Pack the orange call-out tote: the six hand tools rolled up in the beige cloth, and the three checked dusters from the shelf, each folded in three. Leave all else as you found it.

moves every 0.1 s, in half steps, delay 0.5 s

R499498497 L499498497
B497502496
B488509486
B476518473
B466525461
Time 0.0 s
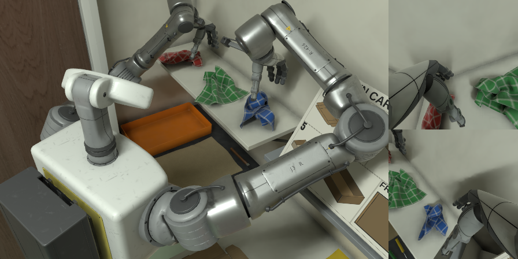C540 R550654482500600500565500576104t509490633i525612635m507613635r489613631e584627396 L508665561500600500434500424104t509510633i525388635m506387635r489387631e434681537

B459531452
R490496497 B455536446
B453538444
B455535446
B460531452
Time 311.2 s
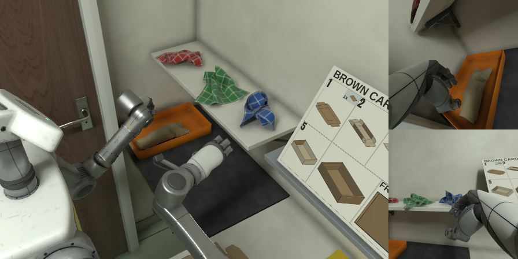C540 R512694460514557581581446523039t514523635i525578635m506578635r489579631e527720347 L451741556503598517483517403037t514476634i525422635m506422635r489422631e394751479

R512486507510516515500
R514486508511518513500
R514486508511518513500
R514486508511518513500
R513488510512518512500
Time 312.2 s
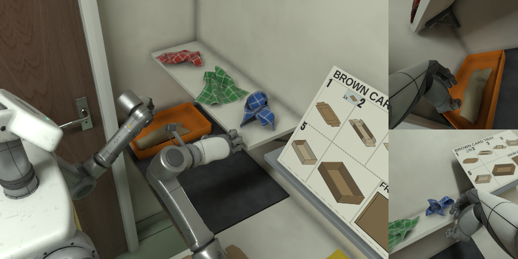C540 R521686465524545586596478485039t514523635i525578635m506578635r489579631e515726366 L451741556503598517483517403037t514476634i525422635m506422635r489422631e394751479

R511490509509516508500
R509490508509514508500
R510492506509514505500
R506494506507512504500
R504494505507510504500
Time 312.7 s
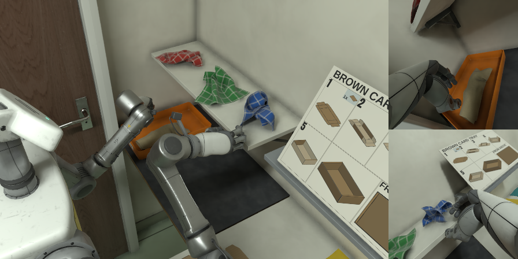C540 R525683468535538585594489466039t514523635i525578635m506578635r489579631e510726375 L451741556503598517483517403037t514476634i525422635m506422635r489422631e394751479

R505494503504508505500
hold
R499498497502502501500
hold
R499498497
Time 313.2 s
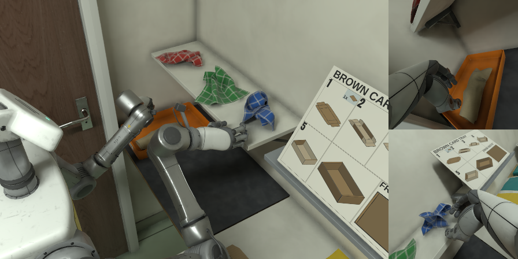C540 R528681471544535583589498454039t514523635i525578635m506578635r489579631e506724382 L451741556503598517483517403037t514476634i525422635m506422635r489422631e394751479

hold
R506500501500502500500
R512500507501504498500
R515500514501506498500e505488508
R519502516503508499500e505486510
R522502518503508499500
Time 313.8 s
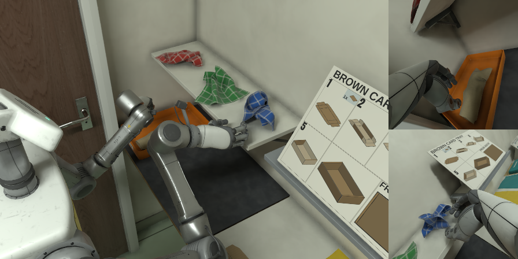C540 R528681472545534582587500452039t514523635i525578635m506578635r489579631e504724384 L451741556503598517483517403037t514476634i525422635m506422635r489422631e394751479

R522502518503508499500
R520500517501508498500
R517500515501506498500
R514500511503506499500
R512500507503504499500
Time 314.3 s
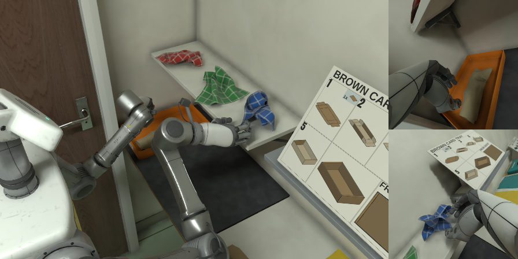C540 R532681475549533581585500448039t514523635i525578635m506578635r489579631e505722386 L451741556503598517483517403037t514476634i525422635m506422635r489422631e394751479

R507498504
hold
hold
hold
Rt501505500i500497500m500497500r500496500
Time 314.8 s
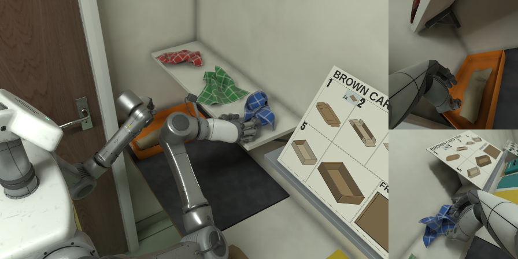C540 R538682480555531577581500442039t514523635i525578635m506578635r489579631e504719389 L451741556503598517483517403037t514476634i525422635m506422635r489422631e394751479

Rt501506500i500495500m500495500r500495500
Rt501506500i500495500r500495500
Rt501506500i500495500m500495500r500495500
Rt501505500i500495500m500496500r500495500
Rt501505500i500495500m500495500r500495500
Rt501505500i500495500m500495500r500495500
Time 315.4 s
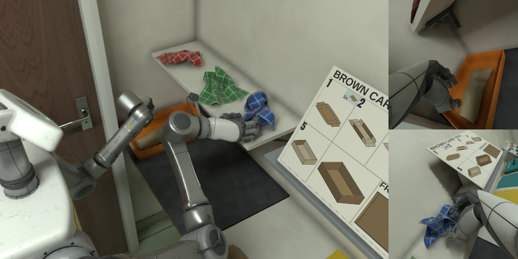C540 R539682481555531577581500442038t514524635i525577635m506578635r489578631e504719389 L451741556503598517483517403037t514476634i525422635m506422635r489422631e394751479

Rt501505500i500495500m500495500r500495500
Rt501505500i500495500m500495500r500495500
Rt501505500i500495500m500495500r500495500
Rt501505500i500495500m500495500r500495500
Rt501505500i500494500m500495500r500495500
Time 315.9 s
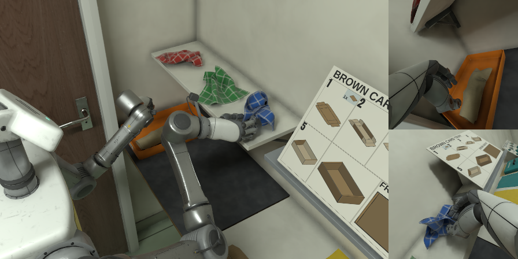C540 R539682481555531577581500442019t516534635i525568635m506569635r489569631e504719389 L451741556503598517483517403037t514476634i525422635m506422635r489422631e394751479

Rt501505500i500494500m500495500r500495500
Rt501505500i500494500m500495500r500495500
Rt501505500i500493499m500495500r500494500
Rt501507499m500494499r500495500
Rt501504499m500494499
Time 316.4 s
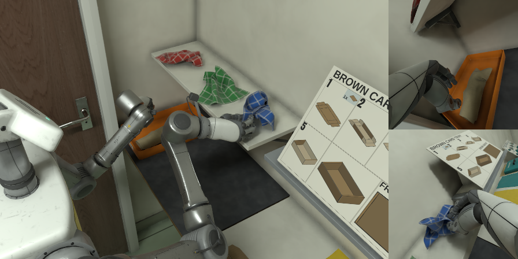C540 R539682481555531577581500442003t517541635i525561636m506561635r489561631e504719389 L451741556503598517483517403037t514476634i525422635m506422635r489422631e394751479

Rt501510497i498493498m500497499
Rt502516495i497490497m500496498
Rt503521493i496488496m500495497
Rt503521493
Rt502520493
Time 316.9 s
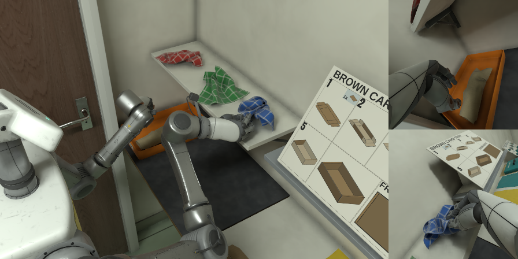C540 R539682481555531577581500442000t517543636i526556636m506556636r489553632e504719389 L451741556503598517483517403037t514476634i525422635m506422635r489422631e394751479

Rt503521493m499495497
Rt503521493
Rt503521493
Rt503521493
Rt503521493
Rt503521493
Rt503521493
Rt503521493
Rt503521493
Rt503521493
Rt503521493
Rt503521493
Rt503521493
Rt503521493
Rt503521493
Rt503521493
Rt503521493
Rt503521493
Rt503521493
Rt503521493
Rt503521493
Rt503521493
Rt503521493
Rt503521493
Rt503521493
Rt503521493
Rt503521493
Rt503521493
Rt503521493
Rt503521493 Lt500501500i500499500m500499500r500498500
R499494495t503521493 L501496494499500497500t500503500i500497500m500497500r500497500
R495486492499496502500t503521493 L503494490500502493500
R493478491498492503500t503521493 L505494487501502491500
R495474490498492503500t503521493 L506494483501502491500
R495470490496492502500t503521493e514486499 L507492481499502490500
R493470489496490502500t503521493e514484499 L507492481499504490500
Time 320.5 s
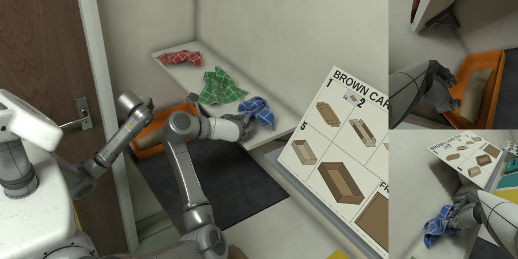C540 R539682481555531577581500442000t517543636i526556636m506555636r489552632e504719389 L451741556503598517483517403038t514477634i525422635m506422635r489421631e394751478

R493470489496490502500t503521493e512488500 L507494481500504488500
R491470488496492502500t503521493e508488502 L508492479498504487500
R489474487497494501500t503521493 L508492479498504487500
R489476487498494499500t503521493 L509490477499504486500
R488480488495496497500t503521493 L510492476499504486500
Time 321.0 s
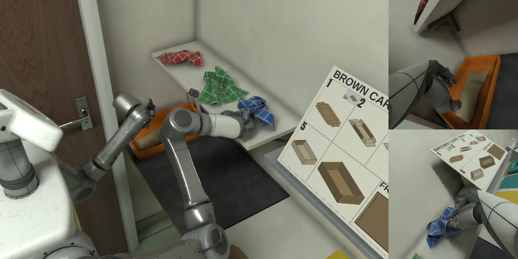C540 R537677479550534580585501447000t517543636i526556636m506555636r489552632e506717390 L452740552511598517483518403043t514479634i525419635m506419635r489419631e394753476

R487482487492498493500t503521493 L510490476499504486500
R483484485492498490500t503521493 L510492476499504486500
R481484481489498487500t503521493 L510492476499504483500
R479484480487498483500t503521493 L510492476499504483500
R478486482485498482500t503521493 L511492474498504485500
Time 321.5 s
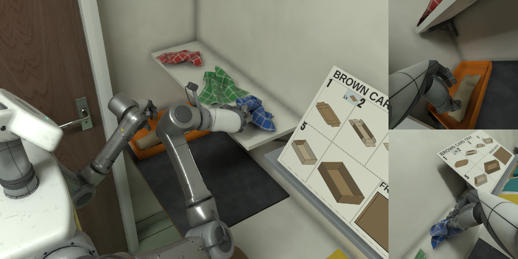C540 R535670477543537582588500453000t517543636i526556636m506554636r489552632e508714390 L456738547524596515482519404043t514479634i525419635m506419635r489419631e394755470

R477488479485496479500t503521493e523484488 L510490476498504485500e490506485
R477488479483496478500t503521493e527482486 L510490476499504483500e481506489
R477488479481494477500t503521493 L510492476500504484500e479506488
R476490481481494477500t503521493 L511492474498504485500e482506487
R478492482480494479500t503521493 L510494476498504485500e481504489
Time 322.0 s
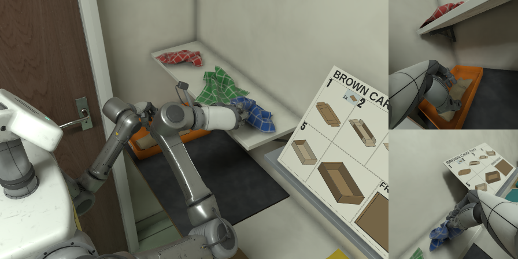C540 R530666473547540579588485456000t517543636i526556636m506554636r489552632e511711389 L459736541538592512481521404043t514479634i525419635m506419635r489419631e395758463

R479494480480492479500t503521493 L512492477498504485500e481504489
R481496481482490480500t503521493 L509492477498504485500e480504490
R482500483482488480500t503521493 L507492476496504484500e478504489
R482502483479486480500t503521493 L508492475494506483500e485504486
R482502483478484478500t503521493e520498470 L509492473494506483500e481502489
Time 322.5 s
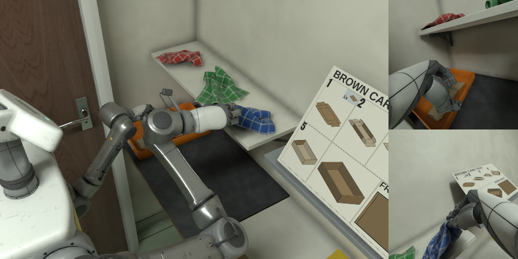C540 R525664469551543575585462463000t517543636i526556636m506554636r489552632e516707386 L462734535550586510481522404043t514479634i525419635m506419635r489419631e390759460

R484502481477484477500t503521493e513512470 L509492473492506481500e468500495
R484504481477484477500t503521493e515508467 L508492472491508483500e470500496
R482506483477482477500t503521493 L508492472490508482500e485502486
R484508484477482477500t503521493 L509494470490508482500e492506479
R487508483477484477500t503521493 L509492470491510480500e480504486
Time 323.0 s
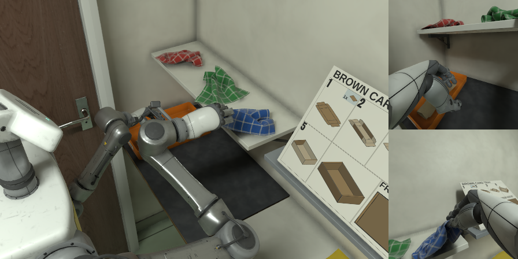C540 R519664464553546571577439482000t517543636i526556636m506554636r489552632e524704379 L466732528564577503480521404043t514479634i525419635m506419635r489419631e384761456

R486508485478484478500t503521493 L509492470490510482500e464498497
R486508489480484479500t503521493 L506494471490510482500e466496498
R487508490480486479500t503521493 L506494471488510481500
R489508491480490479500t503521493 L506494471487510483500
R491508492482492480500t503521493 L506492471489510484500
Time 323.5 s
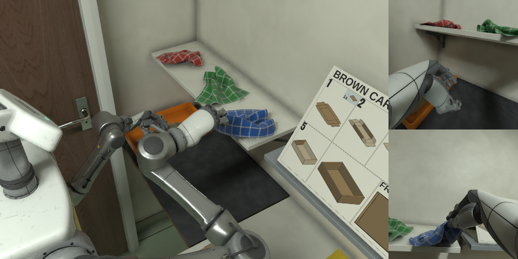C540 R515666460553550568562422509000t517543636i526556636m506554636r489552632e530702370 L469731521575566492476516404043t514479634i525419635m506419635r489419631e378761453

R491512492479494480500t503521493 L505494473490510485500
R490514494479494480500t503521493e514472488 L505494475490510485500e478498494
R490514494480496479500t503521493e513472489 L505494475490510485500e470494503
R490514494482498480500t503521493e509476493 L504496477489508487500e470494503
R491514495484498481500t503521493 L503496479491506488500e479496499
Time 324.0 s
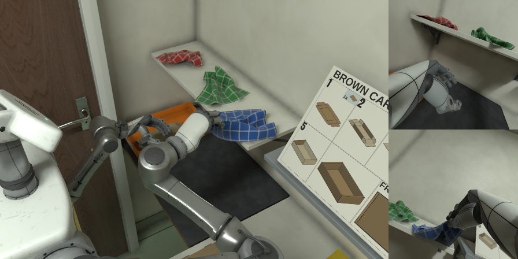C540 R512669458555552565545416529000t517543636i526556636m506554635r489552632e534697364 L471729514583553480470511405043t514479634i525419635m506419635r489419631e372761451

R493514496482498483500t503521493 L503496483493506489500e489498496
R493512496485498486500t503521493 L502496485493506491500
R493508496490500489500t503521493 L504496486495504492500
R496506495494500494500t503521493 L502496489
Rt503521493
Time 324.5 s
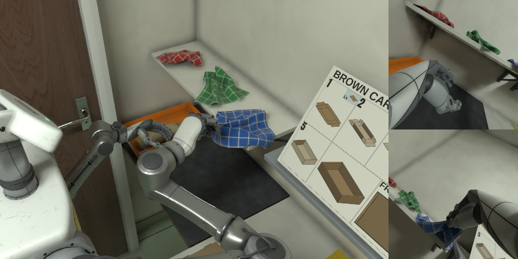C540 R510673457563552558527416547000t517543636i526556636m506554635r489552632e537691362 L473727507586539468463506407043t514479634i525419635m506419635r489419631e366760449

Rt503521493 L499498497500502500500
R499498497500500500500t503521493
Rt503521493
Rt503521493
Rt503521493
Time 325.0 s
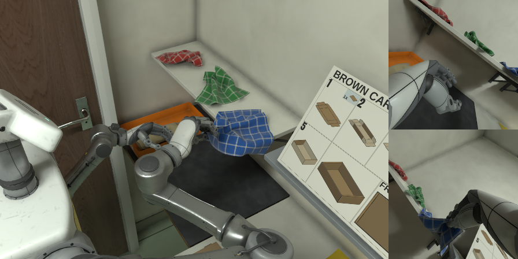C540 R509676456569550552516419557000t517543636i526556636m506554635r489552632e538687362 L474726503588531463460504408043t514479634i525419635m506419635r489419631e364760447

Rt503521493
Rt503521493
Rt503521493
Rt503521493
Rt503521493
Rt503521493
Rt503521493
Rt503521493
Rt503521493
Rt503521493
Rt503521493
Rt503521493
Rt503521493
Rt503521493
Rt503521493
Rt503521493
Rt503521493
Rt503521493
Rt503521493
Rt503521493
Rt503521493
Rt503521493
Rt503521493
Rt503521493
Rt503521493
Rt503521493
Rt503521493
Rt503521493
Rt503521493
Rt503521493
Rt503521493
Rt503521493
Rt503521493
Rt503521493
Rt503521493
Rt503521493
Rt503521493
Rt503521493
Rt503521493
Rt503521493
Rt503521493
Rt503521493
Rt503521493
Rt503521493
Rt503521493
Rt503521493
Rt503521493
Rt503521493
Rt503521493
Rt503521493
Rt503521493
Rt503521493
Rt503521493
Rt503521493
Rt503521493
Rt503521493
Rt503521493
Rt503521493
Rt503521493
Rt503521493
Rt503521493
Rt503521493
Rt503521493
Rt503521493
Rt503521493
Rt503521493
Rt503521493
Rt503521493
Rt503521493
Rt503521493
Rt503521493
Rt503521493
Rt503521493
Rt503521493
Rt503521493
Rt503521493
Rt503521493
Rt503521493
Rt503521493
Rt503521493
Rt503521493
Rt503521493
Rt503521493
Rt503521493
Rt503521493
Rt503521493
Rt503521493
Rt503521493
Rt503521493
Rt503521493
Rt503521493
Rt503521493
Rt503521493
Rt503521493
Rt503521493
Rt503521493
R498492496501498498500t503521493
R496480495505494496500t503521493
R494470494509490496500t503521493
R495464492512488496500t503521493
R493458491513486494500t503521493e515478472
R493456491513484494500t503521493
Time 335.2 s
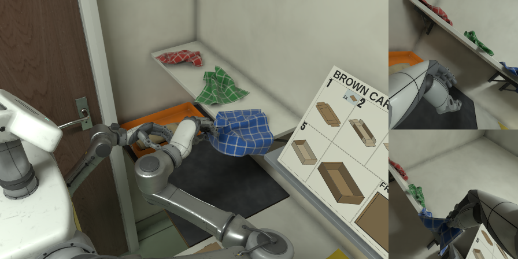C540 R509676456569551552516419557000t517543636i526556636m506554635r489552632e538687362 L474726503587531462459504409043t514479634i525419635m506419635r489419631e364760448

R492454493513484494500t503521493
R492452493515486495500t503521493
R491452492515486495500t503521493e508486475
R492456493513486494500t503521493e509482473
R492458493513486494500t503521493e508482475
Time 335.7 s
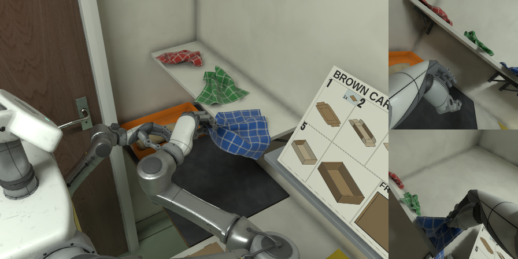C540 R508668456566543562508415551000t517543636i526556636m506554635r489552632e540684358 L474726503587531462459504409043t514479634i525419635m506419635r489419631e364760448

R492458493512488496500t503521493
R491458495513488498500t503521493
R491456495513488498500t503521493
R491456495514488497500t503521493
R490456494514488497500t503521493e504488486
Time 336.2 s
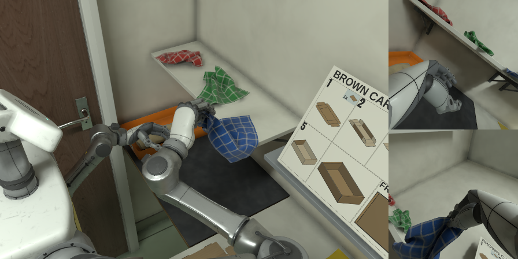C540 R505655455558531576496409540000t517543636i526556636m506554635r489552632e543678350 L474726503587531462459504409043t514479634i525419635m506419635r489419631e364760448

R490460497511490497500t503521493
R490464497510492499500t503521493
R492472498507494500500t503521493
R493480500505494499500t503521493
R495490501t503521493
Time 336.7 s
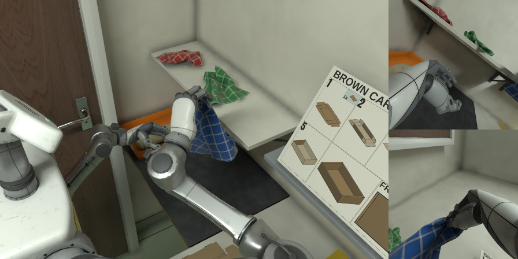C540 R503643455550520584490405529000t517543636i526556636m506554635r489552632e544676347 L474726503587531462459504409043t514479634i525419635m506419635r489419631e364760448

R496502502500500500500t503521493
R497512505497504501500t503521493
R499520506495506501500t503521493
R498528508492508502500t503521493e499504513
R499536509490510501500t503521493e497500517
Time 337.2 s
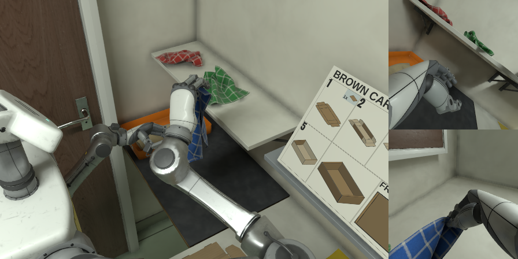C540 R501636455545514588487403522000t517543636i526556636m506554635r489552632e544675347 L474726503587531462459504409043t514479634i525419635m506419635r489419631e364760448

R499540509488512500500t503521493e496506519
R501540510487512502500t503521493e495512520
R501540510488512504500t503521493e494516522
R502540508488512504500t503521493e490514524
R500540507489512503500t503521493e491514523
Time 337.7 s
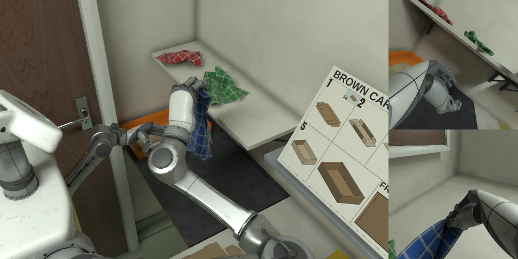C540 R501640457548518586489404526000t517543636i526556636m506554635r489552632e543676350 L474726503587531462459504409043t514479634i525419635m506419635r489419631e364761448

R500540507489510503500t503521493e493510519
R504540509486512503500t503521493
R504542509485514505500t503521493
R503546511484514507500t503521493
R503546511486514508500t503521493e489514526
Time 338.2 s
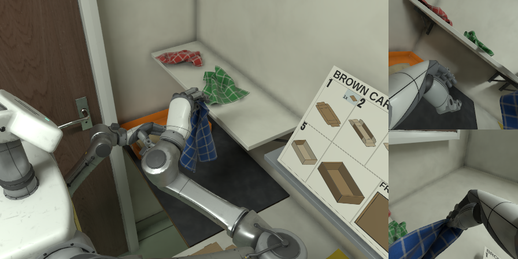C540 R502652460556528578495407537000t517543636i526556636m506554635r489552632e541679356 L474726503587531462459504409043t514479634i525419635m506419635r489419631e364760448

R505542508487512506500t503521493
R503538507488512504500t503521493
R503534507488510504500t503521493
R501528505491508504500t503521493
R502516501493506503500t503521493
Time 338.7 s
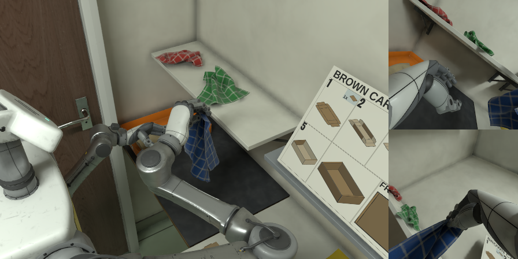C540 R504666464563541566505413549000t517543636i526556636m506554635r489552632e538683365 L474726503587531462459504409043t514479634i525419635m506419635r489419631e364760448

R499506497t503521493
Rt503521493
Rt503521493
Rt503521493
Rt503521493
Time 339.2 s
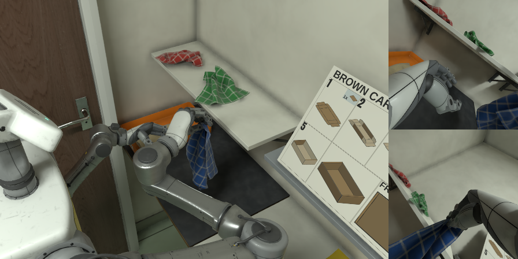C540 R505675466567549556512418556000t517543636i526556636m506554635r489552632e536686369 L474726503587531462459504409043t514479634i525419635m506419635r489419631e364760448

R499498497t503521493
Rt503521493
Rt503521493
Rt503521493
Rt503521493
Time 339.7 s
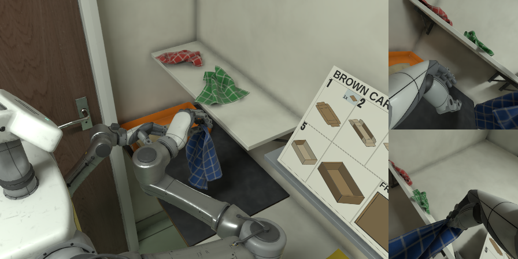C540 R505676466567550555514419558000t517543636i526556636m506554635r489552632e535687369 L474726503587531462459504409043t514479634i525419635m506419635r489419631e364760448

Rt503521493
Rt503521493
Rt503521493
Rt503521493
Rt503521493
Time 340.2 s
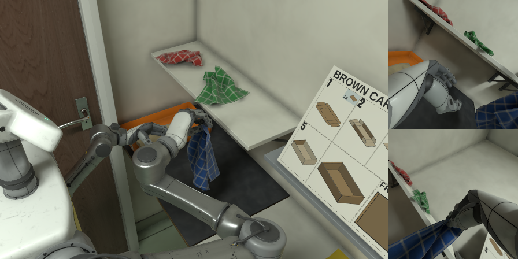C540 R505676466567550555514419557000t517543636i526556636m506554635r489552632e535687369 L474726503587531462459504409043t514479634i525419635m506419635r489419631e364760448

Rt503521493
Rt503521493
Rt503521493
Rt503521493
Rt503521493
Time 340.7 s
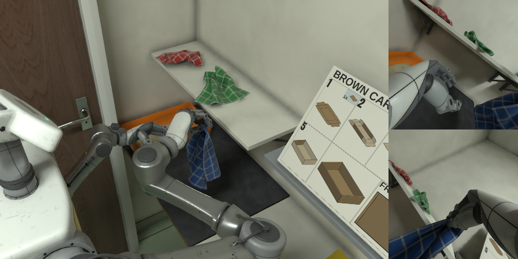C540 R505676466567550555514419557000t517543636i526556636m506554635r489552632e535687369 L474726503587531462459504409043t514479634i525419635m506419635r489419631e364760448

Rt503521493
Rt503521493
Rt503521493
Rt503521493
Rt503521493
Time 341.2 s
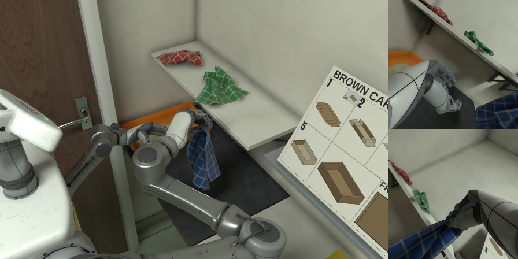C540 R505676466567550555514419557000t517543636i526556636m506554635r489552632e535687369 L474726503587531462459504409043t514479634i525419635m506419635r489419631e364760448

Rt503521493
Rt503521493
Rt503521493
Rt503521493
Rt503521493
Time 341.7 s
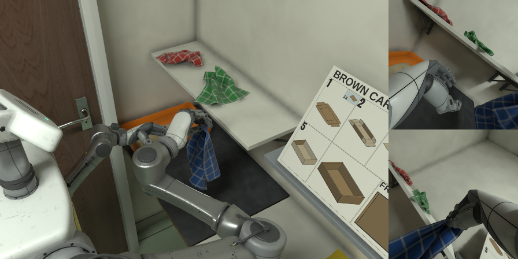C540 R505676466567550555514419557000t517543636i526556636m506554635r489552632e535687369 L474726503587531462459504409043t514479634i525419635m506419635r489419631e364760448

Rt503521493
Rt503521493
Rt503521493
Rt503521493
Rt503521493
